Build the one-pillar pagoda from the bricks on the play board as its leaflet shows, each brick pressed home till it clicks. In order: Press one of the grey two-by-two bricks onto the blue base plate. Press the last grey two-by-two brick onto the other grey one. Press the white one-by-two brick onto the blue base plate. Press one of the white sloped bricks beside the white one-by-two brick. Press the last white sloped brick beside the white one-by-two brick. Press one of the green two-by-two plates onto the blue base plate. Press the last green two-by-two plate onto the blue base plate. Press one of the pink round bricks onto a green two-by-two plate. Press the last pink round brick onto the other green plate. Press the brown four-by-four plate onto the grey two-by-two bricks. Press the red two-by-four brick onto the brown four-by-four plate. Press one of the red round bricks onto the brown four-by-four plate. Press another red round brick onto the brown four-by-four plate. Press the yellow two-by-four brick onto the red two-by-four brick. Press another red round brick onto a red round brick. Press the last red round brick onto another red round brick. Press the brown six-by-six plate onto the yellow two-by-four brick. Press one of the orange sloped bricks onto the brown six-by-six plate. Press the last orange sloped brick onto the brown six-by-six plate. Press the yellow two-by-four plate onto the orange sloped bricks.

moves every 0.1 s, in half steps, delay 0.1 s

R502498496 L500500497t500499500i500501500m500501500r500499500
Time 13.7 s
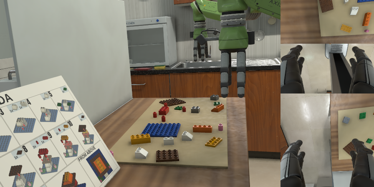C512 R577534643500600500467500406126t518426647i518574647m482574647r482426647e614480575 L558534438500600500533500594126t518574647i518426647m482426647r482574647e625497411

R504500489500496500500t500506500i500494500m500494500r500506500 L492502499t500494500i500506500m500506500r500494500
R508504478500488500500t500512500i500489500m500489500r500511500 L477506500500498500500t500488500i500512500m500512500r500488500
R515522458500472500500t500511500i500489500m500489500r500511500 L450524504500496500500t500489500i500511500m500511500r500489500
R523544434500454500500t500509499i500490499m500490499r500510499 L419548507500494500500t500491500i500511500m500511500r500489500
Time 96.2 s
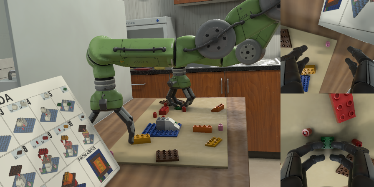C512 R540583583500600500421500561017t518484631i518517631m482512630r482488630e606522542 L473570460500600500400500503100t519559647i518442647m482444646r482558647e548503442

R502496499 Lt500495500i500512500m500513500r500488500
R502492499t500504499i500495498m500498499r500502499 Lt500493500i500511500m500512500r500489500
R502488499m500499500r500501500 Lt500492500i500511500m500512500r500489500
R503480498t500503499i500496499 Lt500492500i500512500m500512500r500488500
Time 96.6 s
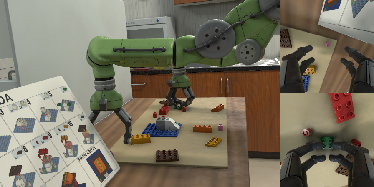C512 R540582583500600500421500561016t518484631i518516631m482510629r482489629e606522542 L473570460500600500400500503078t518551647i518456647m482459646r482544647e548503441

R501470492500492500500 Lt500491500i500512500m500512500r500488500
R497464480500480500500 Lt500491500i500512500m500512500r500488500
R493466462500460500500 Lt500491500i500511500m500505500r500489500
R490474447500442500500 Lt500489500i500505500m500505500r500495500
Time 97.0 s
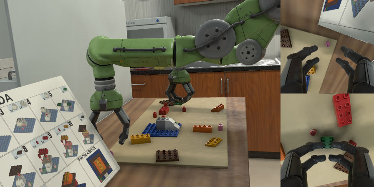C512 R539575577500600500409499541016t518484631i518516631m482510629r482489629e606522540 L473570460500600500400500503050t518538647i518472647m482472647r482528647e548503442

R486482430500426500500 Lt500488500i500505500r500495500
R485488418500414500500 Lt500498499i500503499r500497499
R484490414499406498500t500503498i500495497 Lt500497499i500509498m500508499r500491498
R483490412499404498500i500494497m500499500r500501500 Lt500497500i500501500m500501500r500499500
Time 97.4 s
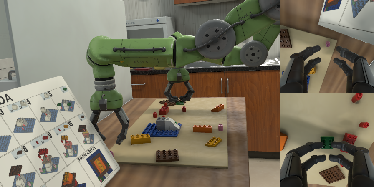C512 R536572562500600500401500485016t518484631i518516631m482510629r482489629e607524533 L473570460500600500400500503039t518531646i518476646m482476646r482524646e548503442

R485492413500404500500 Lm500499500
R484490414500404500500 Lt500496501
R484490414499404498500 Lt500497500
R483490412497404500500 Li500499500
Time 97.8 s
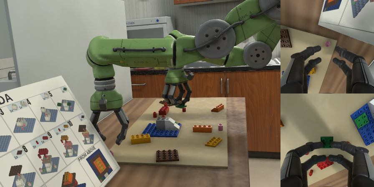C512 R532570542500600501436501423016t518484631i518516631m482510629r482490629e606524527 L473570460500600500400500503034t518526647i518476647m482476646r482524647e548503442

R484492411498404501500
R485490413500404500500e485498474
R484490414499404498500e479496473
R482490415497404500500e478492472
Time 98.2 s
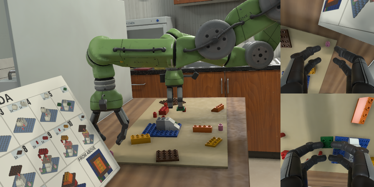C512 R528569523500600501505501400016t518484631i518516631m482510629r482490629e603523521 L473570460500600500400500503034t518525647i518475647m482475646r482524647e548504442

R484490414498406501500e480488470
R484492414500406500500e478488469
R484494414500406500500e475486471
R485498415498410501500e477484470
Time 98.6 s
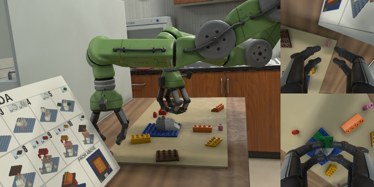C512 R523567501500600501575500434016t518484631i518516631m482510629r482490629e598520515 L473570460500600500400500503034t518525647i518475647m482475646r482524647e548504442

R488504426498422501500e480486475
R490512442498436501500e484488479
R495520461498456501500e489492486
R497524477498474501500e494496492
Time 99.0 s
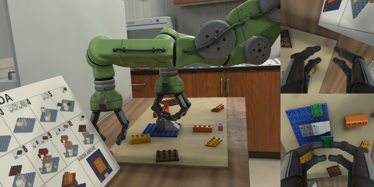C512 R521571490500600501596500472016t518484631i518516631m482510629r482490629e595518509 L473570459500600500400500503034t518525647i518475647m482475646r482524647e548503442

R500530490498488501500e498500497
R503534500e500502500
R502528503e501502502
R502520503i500495497m500501500r500499500e498500501
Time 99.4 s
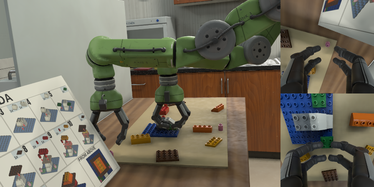C512 R520577489500600500597500475016t518484631i518516631m482510629r482490629e595518509 L473570459500600500400500503034t518525647i518475647m482475646r482524647e548504441

Ri500496498e498500501
R503502500
hold
hold
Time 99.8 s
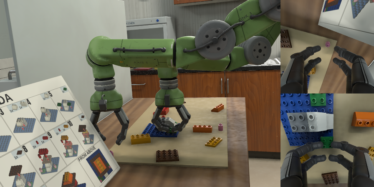C512 R520579489500600500597500475016t518484631i518516631m482510629r482489629e595518509 L473570459500600500400500503034t518525647i518475647m482475646r482524647e548503442

hold
hold
R502498503 L504496502
R504498505
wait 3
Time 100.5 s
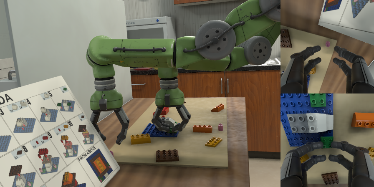C512 R520579489500600500597500474016t518484631i518516631m482510629r482489629e596518509 L473570460500600500400500503034t518525647i518475647m482475646r482524647e548504442

R503500500500498497500
R503504500
R503506500502500499500
R503506500
hold
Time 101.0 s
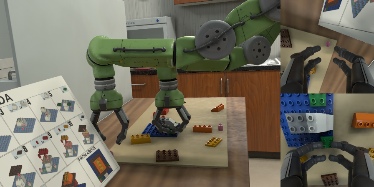C512 R521580489501600501597499475016t518484631i518516631m482510629r482489629e595518509 L473570460500600500400500503034t518525647i518475647m482475646r482524647e548504442

hold
R504506502
R504512502
R505516504500500497500
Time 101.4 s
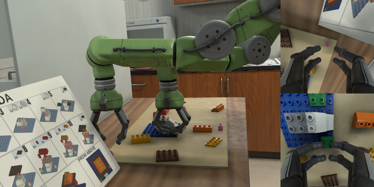C512 R521581489501600501597499475016t518484630i518517631m482510629r482489629e595518509 L473570460500600500400500503034t518525647i518475647m482475646r482524647e548504442

R507516502
R507516502 L503498500
R507510502
R505500504t500502500i500494499
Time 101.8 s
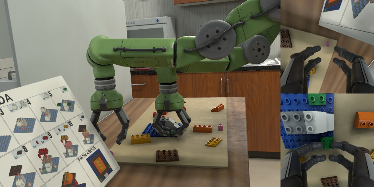C512 R521582489502600501597498475017t518484630i518517630m482510629r482489629e594517509 L473570459500600500400500503034t518525647i518475647m482475646r482524647e548504441

R504492502498500501500t500503500m500499500r500501500
Ri500494498
R503494500t500503499i500495498m500500501r500500501
hold
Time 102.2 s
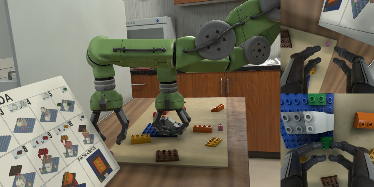C512 R521581489502600501597499475016t518484631i518516631m482510629r482490629e595518509 L473570459500600500400500503034t518525647i518475647m482475646r482524647e548504441

Rm500501500r500499500
Rt500502499i500497498 L501500502
Rt500501500i500499500 L500510500
R501496502t500499500i500501500 L500520500
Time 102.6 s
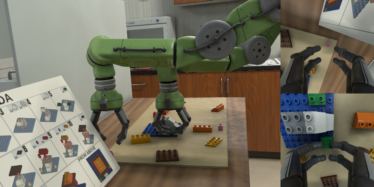C512 R521581489502600501597499475016t518484631i518516631m482511629r482489629e595518509 L473571460500600500400500503034t518525647i518475647m482475646r482524647e548503442

Rt500498500i500502500m500501500r500499500 L501526502
Rt500497500i500503500m500502501r500498501 L501524502
R503494500t500496500i500505500m500507501r500493501 L504522502
R503490500t500492499i500509499m500513501r500487501 L503514500
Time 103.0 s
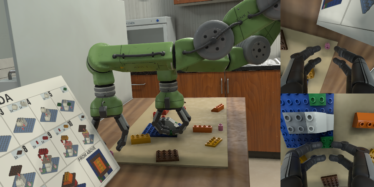C512 R521581489502600501597499475021t518481631i518518631m482512630r482488630e595518509 L472577460500600500400500503034t518525647i518475647m482475646r482524647e547504442

R504492502t500494499i500506499 L503508500
hold
Rm500503500
hold
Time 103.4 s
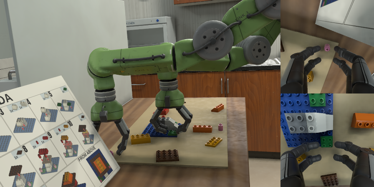C512 R521580489502600501597499475034t518474630i518525631m482524630r482476630e595518509 L472578460500600500400500503034t518525647i518475647m482475646r482524647e547504442

R501496502i500501500m500502500r500499500 Lt500497500i500503500m500502500r500497500
R501488502t500494501i500506500m500507500r500493500 Lt500491500i500508500m500508500r500492500
R504480502500498500500t500492503i500509503m500509503r500491503 L503500500t500488500i500512500m500511500r500488500
R515476503500492500500i500507502 Lt500490500i500511500m500511500r500489500
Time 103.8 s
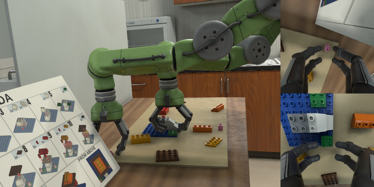C512 R521578489502600501597499476044t518469632i518530631m482530631r482470631e595518509 L472579460500600500400500503019t518517647i518482647m482482647r482518647e547504442

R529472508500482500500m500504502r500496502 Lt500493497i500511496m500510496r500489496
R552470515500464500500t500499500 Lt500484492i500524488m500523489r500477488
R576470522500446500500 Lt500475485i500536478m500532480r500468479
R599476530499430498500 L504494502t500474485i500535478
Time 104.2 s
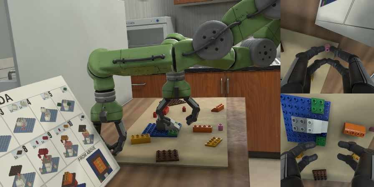C512 R531571492500600501600500501051t518466633i518533633m482534633r482466633e605522512 L472579459500600500400500503009t518512646i518487646m482495642r482505642e547504442

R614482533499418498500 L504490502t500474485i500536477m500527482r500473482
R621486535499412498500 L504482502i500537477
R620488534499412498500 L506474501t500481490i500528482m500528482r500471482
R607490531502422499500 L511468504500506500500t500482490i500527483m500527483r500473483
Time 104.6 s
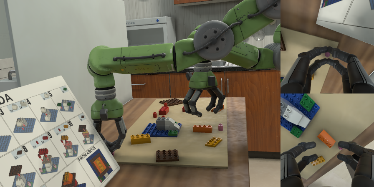C512 R559567500499600500575501566051t518466633i518534633m482534633r482466633e628527518 L473574460500600500400500503000t519505643i518495642m482495642r482504642e548504442

R588496525502438499500 L520468510500516500500t500507504i500494504m500494504r500506504
R559502517500456497500 L536476520500534500500t500502501i500502500m500502500r500498500
R536506510500472497500 L553488530499550498500t500492496i500515493m500515493r500485493
R518506504 L554496527499550498500t500500501i500501500m500501500r500499500
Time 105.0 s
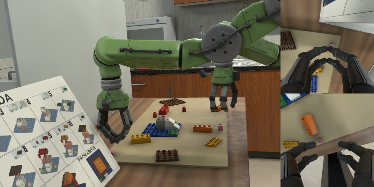C512 R570567504500600500553500585051t518466633i518534633m482534633r482466633e642526522 L480570464500600500404500527000t519507644i518496643m482494644r482505644e554507442

L531498514500528500500t500495498i500506497m500508497r500492497
Lt500503502i500493503m500495503r500506503
L501500502r500506502
hold
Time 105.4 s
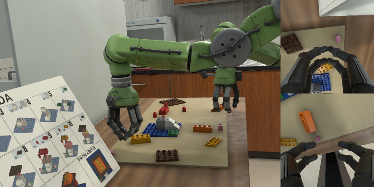C512 R570568504500600500553500585051t518466633i518534633m482534633r482466633e642526522 L484570466500600500408500538004t519510646i518490646m482490647r482510646e558509443

Li500498501m500499501r500502501
Lt500502500i500498500m500499500r500501500
L503498500500494500500t500507500i500493500m500494500r500506500
L500498500500484500500t500512500i500488500m500488500r500512500
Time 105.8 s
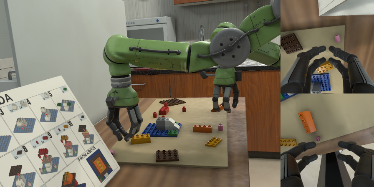C512 R570568504500600500553500585051t518466633i518534633m482534633r482466633e642526522 L484570466500600500407500537010t519513646i518487646m482488647r482512647e558509443

L497498500500468500500t500511500i500489500m500489500
L496500498500450500500
L494500499500430500500t500502500r500503500
L493500501500414500500
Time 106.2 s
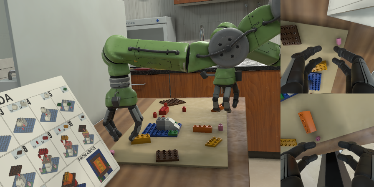C512 R570568504500600500553500585051t518466633i518534633m482534633r482466633e642526522 L482571466500600500400500492031t519524647i518477646m482477647r482523647e556509443

L493498501500408500500m500499500r500501500
L492498499500406500500
L492500499500406500500
L490500500500406500500
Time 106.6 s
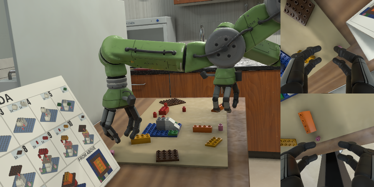C512 R570568504500600500553500585051t518466633i518534633m482534633r482466633e642526522 L480571466500600500424500435031t519524647i518476646m482476647r482524647e554509443

L492500499500404500500
L492500499498404501500
L492500499498406501500
L493500501500406500500
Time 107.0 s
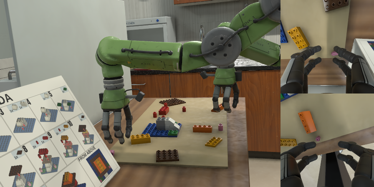C512 R570568504500600500553500585051t518466633i518534633m482534633r482466633e642526522 L478571466500600500486500401031t519524647i518476646m482476647r482524647e552508444

L493500501501406502500
L492502499501406502500
L490500500500404500500
L492500499500404500500
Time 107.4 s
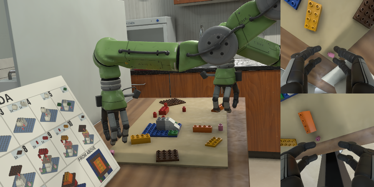C512 R570568504500600500553500585051t518466633i518534633m482534633r482466633e642526522 L475572466500600500562500422031t519524647i518476646m482476647r482524647e550507444

L492500499500406500500
L492500499500408500500
L493498501498416501500
L496498501500428503500
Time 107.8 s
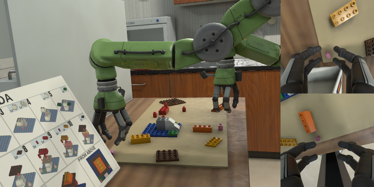C512 R570568504500600500553500585051t518466633i518534633m482534633r482466633e642526522 L473572466501600499595499470031t519524647i518476646m482476647r482524647e547505445

L497502500501448502500
L499506498500466500500
L500506500500482500500
hold
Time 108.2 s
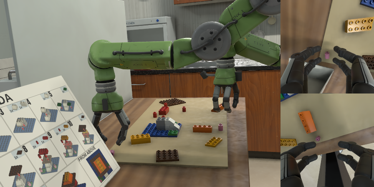C512 R570568504500600500553500585051t518466633i518534633m482534633r482466633e642526522 L472574466500600500600500499031t519524647i518476646m482476647r482524647e546504445

hold
L503500498
L502506496
L503512498
L504518499
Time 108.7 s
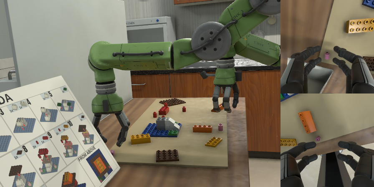C512 R570568504500600500553500585051t518466633i518534633m482534633r482466633e642526522 L472575465500600500600500499031t519524647i518476646m482476647r482524647e546504445

L503518500
L501514502
L502512499
L504512499
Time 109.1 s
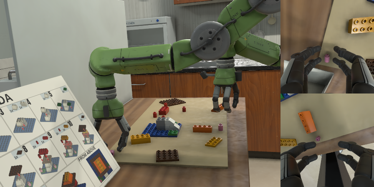C512 R570568504500600500553500585051t518466633i518534633m482534633r482466633e642526522 L472579465500600500600500499031t519524647i518476646m482476647r482524647e546504445

hold
hold
hold
L502498499
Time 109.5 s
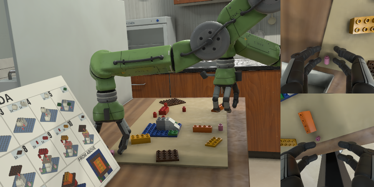C512 R570568504500600500553500585051t518466633i518534633m482534633r482466633e642526522 L473580465500600500600500499031t519524647i518476646m482476647r482524647e546504445

Lt500497500i500502500m500504500r500497500
Lt500492500i500508500m500509500r500491500
L501500502t500488500i500511500m500512500r500488500
Lt500495500i500510500m500506500r500494500
L503498500t500495500i500505500m500506500r500494500
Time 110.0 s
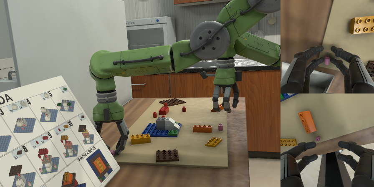C512 R570568504500600500553500585051t518466633i518534633m482534633r482466633e642526522 L472580465500600500600500499012t519514647i518486647m482485647r482515647e545504445

Lt500499500i500501500m500504499r500497499
Lt500495499i500504498m500509497r500492497
Lt500496498m500509496
Li500504498
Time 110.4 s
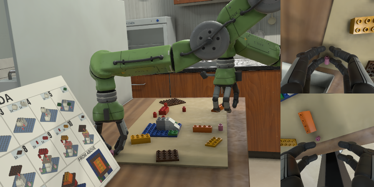C512 R570568504500600500553500585051t518466633i518534633m482534633r482466633e642526522 L472580465500600500600500499003t519510646i518490645m482486647r482513647e546504445

Lt500499499
hold
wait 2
L502494499
L500488497500502500500
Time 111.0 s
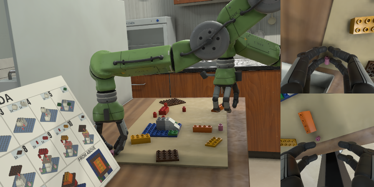C512 R570568504500600500553500585051t518466633i518534633m482534633r482466633e642526522 L472580465500600500600500499001t519508645i518492644m482486647r482514647e546504445

L504472499500510500500
L511458501500520500500
L522456503500538500500
L532462503500556500500
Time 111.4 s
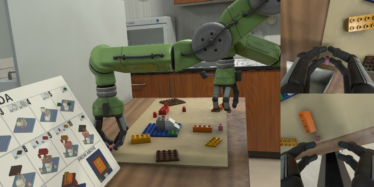C512 R570568504500600500553500585051t518466633i518534633m482534633r482466633e642526522 L473574465500600500599500487001t519509645i518492644m482486647r482514647e549507444

L541478501500574500500
L547492499499586498500
L548500496499592498500
L545500496499594498500
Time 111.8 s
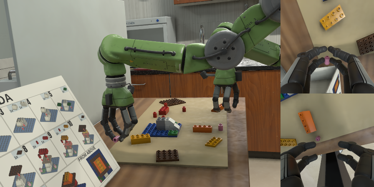C512 R570568504500600500553500585051t518466633i518534633m482534633r482466633e642526522 L483570465499600500570501429001t519509645i518492644m482486647r482514647e558513443

L544500494499594498500
L542500495499594498500
L539500492499592498500
L537500492499592498500
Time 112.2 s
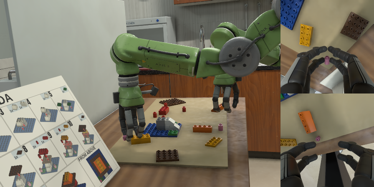C512 R570568504500600500553500585051t518466633i518534633m482534633r482466633e642526522 L491570464499600500515500401001t519509645i518492644m482486647r482514647e566516441

L534500491499594498500
L532500493500594500500
L529498495500592500500
L526498495499592498500
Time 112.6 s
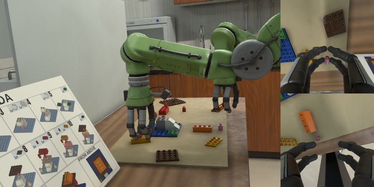C512 R570568504500600500553500585051t518466633i518534633m482534633r482466633e642526522 L498570462499600500447500415001t519509645i518492644m482486647r482514647e572518439

L525500496499594498500
L524500499500594500500
L521500501500592500500
L521498504499592498500
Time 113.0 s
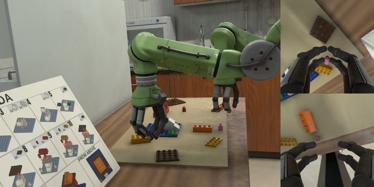C512 R570568504500600500553500585051t518466633i518534633m482534633r482466633e642526522 L503570462499600500405499470001t519509645i518492644m482486647r482514647e577518438

L522498506499594498500
L522500508500594500500
L523498513495592504500
L525496516488592507500
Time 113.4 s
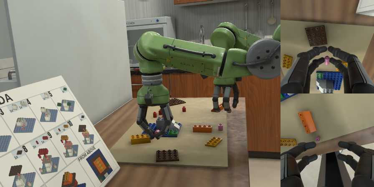C512 R570568504500600500553500585051t518466633i518534633m482534633r482466633e642526522 L507570464499600499408500539001t519509645i518492644m482486647r482514647e581517438

L529496518481592518500
L533494517475592530500
L539494518474592545500
L542494518480590556500
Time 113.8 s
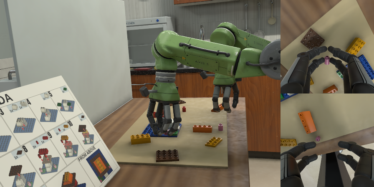C512 R570568504500600500553500585051t518466633i518534633m482534633r482466633e642526522 L513569467478597490456500590001t519509645i518492644m482486647r482514647e596520434

L543496513488578563500
L538496506496562566500
L530498502503544566500
L523498500509528564500
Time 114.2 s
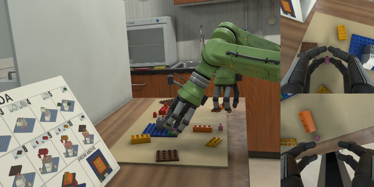C512 R571568504500600500553500585051t518466633i518534633m482534633r482466633e642526522 L520568470434575505508501600001t519509645i518492644m482486647r482514647e621522414

L517500499510514555500
L513504500510504545500
L508510501507500532500
L506516501506500521500
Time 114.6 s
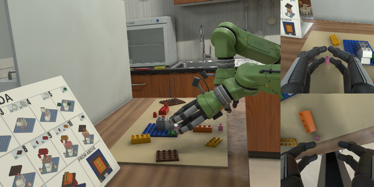C512 R571568504500600500553500585051t518466633i518534633m482534633r482466633e642526522 L523567470412546515517501598001t519509645i518492644m482486647r482514647e626522403

L503528500
L502536499
L500526500501500502500
hold
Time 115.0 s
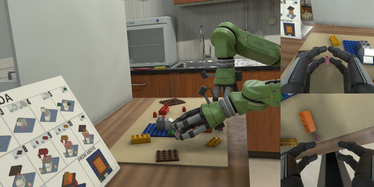C512 R571568504500600500553500585051t518466633i518534633m482534633r482466633e642526522 L523573470410540516517500598001t519509645i518492644m482486647r482514647e625523403

hold
hold
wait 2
L499500498
hold
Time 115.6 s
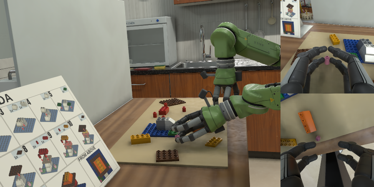C512 R571568504500600500553500585051t518466633i518534633m482534633r482466633e642526522 L523573470409539516518500598001t519509645i518492644m482486647r482514647e625523404

hold
hold
L503508500
L506514501
